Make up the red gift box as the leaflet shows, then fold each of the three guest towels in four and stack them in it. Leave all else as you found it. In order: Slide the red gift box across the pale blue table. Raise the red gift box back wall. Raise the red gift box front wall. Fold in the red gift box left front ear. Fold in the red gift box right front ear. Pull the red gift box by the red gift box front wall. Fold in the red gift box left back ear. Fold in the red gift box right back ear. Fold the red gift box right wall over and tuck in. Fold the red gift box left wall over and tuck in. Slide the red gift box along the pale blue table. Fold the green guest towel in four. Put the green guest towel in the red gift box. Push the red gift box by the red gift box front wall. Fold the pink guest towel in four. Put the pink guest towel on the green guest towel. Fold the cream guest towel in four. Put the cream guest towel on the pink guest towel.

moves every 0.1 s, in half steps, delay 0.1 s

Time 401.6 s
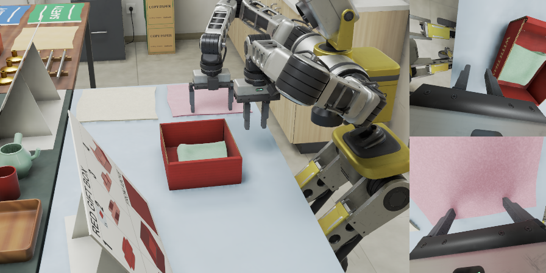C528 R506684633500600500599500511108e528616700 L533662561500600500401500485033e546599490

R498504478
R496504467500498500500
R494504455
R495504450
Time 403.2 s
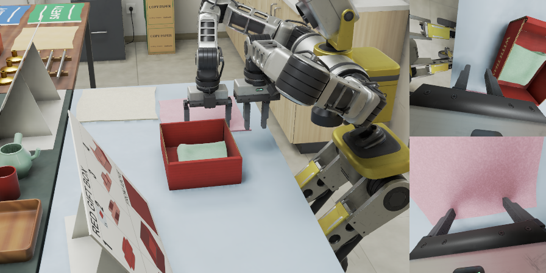C528 R503684602500600501599500514108e509612671 L533662561500600500401500485033e546599490

hold
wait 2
R500490500 L499502511
R501474504499500498497 L496506524
R504464515 L497510537
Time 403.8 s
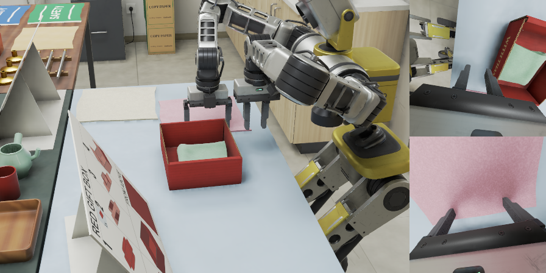C528 R503682601500600500599500514108e510611672 L533662562500600500401500485033e544599492

R509462529499500498488 L496512545
R514476545 L494512549e471488550
R519492560500500500489 L492512550e474488550
R522498567 L494512549
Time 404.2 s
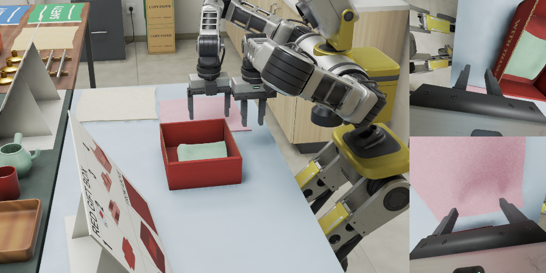C528 R505676609501600499599500514084e515610682 L532665572500600500401500485033e538597503

R522500567500500500489 L494512549
R522500567 L495512551
R522500567500500500489e548512561 L494512552
R522500567 L494512549
